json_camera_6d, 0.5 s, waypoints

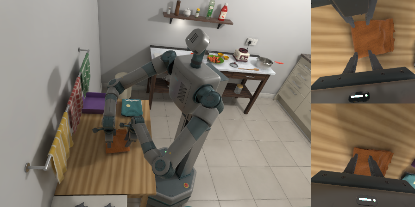R -322 275 1417, -16 63 76, -17 -77 61, 42. L -204 275 1439, -36 63 69, -17 -77 61, 42. Base. Camera 1238, 13 -75 -65
{"right": {"position": [-0.322, 0.275, 1.417], "rotation": [-0.972, 0.033, -0.232, -0.172, -0.774, 0.610], "gripper": 0.042}, "left": {"position": [-0.204, 0.275, 1.439], "rotation": [-0.918, -0.107, -0.382, -0.165, -0.773, 0.613], "gripper": 0.042}, "base": [0.000, 0.000, 0.000]}

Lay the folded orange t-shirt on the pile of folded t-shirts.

{"right": {"position": [-0.320, 0.304, 1.414], "rotation": [-0.971, 0.027, -0.237, -0.168, -0.782, 0.601], "gripper": 0.042}, "left": {"position": [-0.203, 0.305, 1.436], "rotation": [-0.918, -0.105, -0.382, -0.164, -0.777, 0.607], "gripper": 0.042}, "base": [0.000, 0.000, 0.000]}
